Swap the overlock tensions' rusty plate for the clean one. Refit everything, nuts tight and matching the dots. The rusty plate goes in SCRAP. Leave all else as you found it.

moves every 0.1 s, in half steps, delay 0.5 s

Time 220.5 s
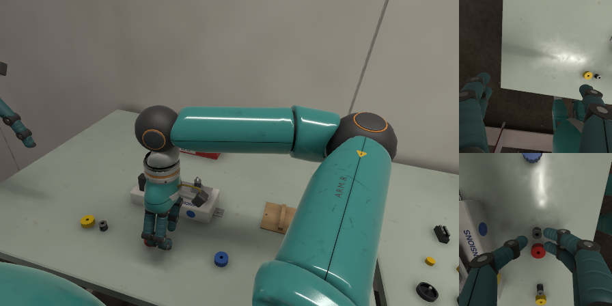C533 R476612338500600500473500404022t500480646i512519646m488519646e550550330 L386577365501600501599500485126t500575645i512426647m488426647e330536318

R500504500
hold
hold
Rt500504500i500496500m500496500
hold
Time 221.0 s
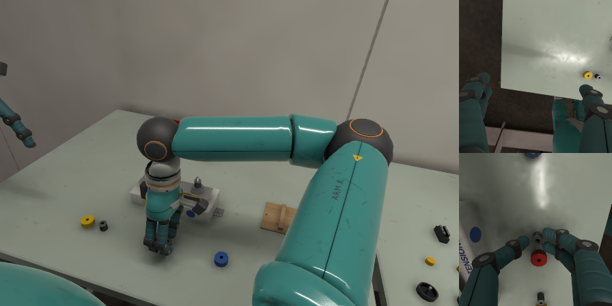C533 R476617338500600500473500404018t500483645i512517646m488517646e550554330 L386577365501600501599500485126t500575645i512426647m488426647e330536318

Ri500496500m500496500
Rt500504500i500496500m500496500
Rt500502500i500498500m500498500
Rt500502500i500498500m500498500
hold
Rt500505498i500496498m500496498
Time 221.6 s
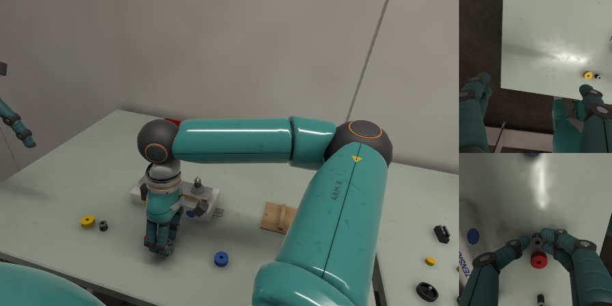C533 R476618338500600500473500404012t500485645i512514646m488514646e550554330 L386577365501600501599500485126t500575645i512426647m488426647e330536318

Rt500508497i500494498m500494498
hold
Rm500494498
Rt500507497i500494498
Rm500493498
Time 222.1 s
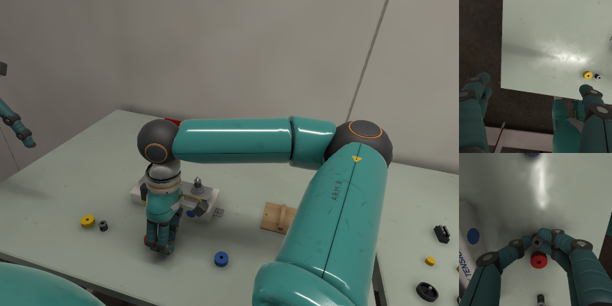C533 R476618338500600500473500404007t500487645i512511646m488512647e550554330 L386577365501600501599500485126t500575645i512426647m488426647e330536318

hold
hold
R500472500
R500440500
R500414500e499448487
